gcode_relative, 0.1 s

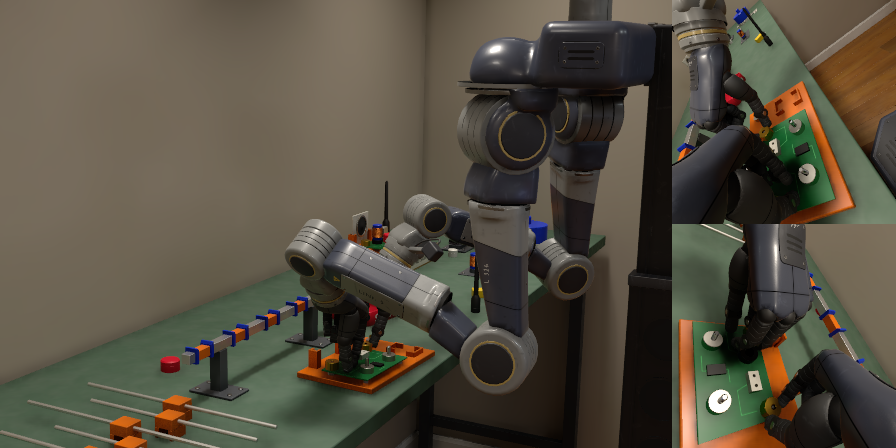R 376 20 38, 0 -1 -100, 72 70 0, 4, tips 19 33 124, 16 60 125, 6 45 63, -10 43 56, -22 42 51. L 348 125 35, 1 -1 -100, -12 99 -1, 1, tips 16 -35 124, 16 -58 125, 6 -44 74, -10 -40 66, -21 -39 60. Base. Camera -312 1389 533, 47 -86 -19, -88 -48 1

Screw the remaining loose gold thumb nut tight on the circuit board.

T1 G91 G1 X0.0 Y0.0 Z0.0 A0.0 B0.0 C0.0 S0.0
T1 M100 (thumb) -1.7 -0.4 0.7
T2 G91 G1 X0.0 Y0.0 Z0.0 A0.0 B0.0 C0.0 S20.2
T2 M100 (thumb) 0.0 1.6 0.3
T2 M100 (index) 0.0 -2.6 0.2
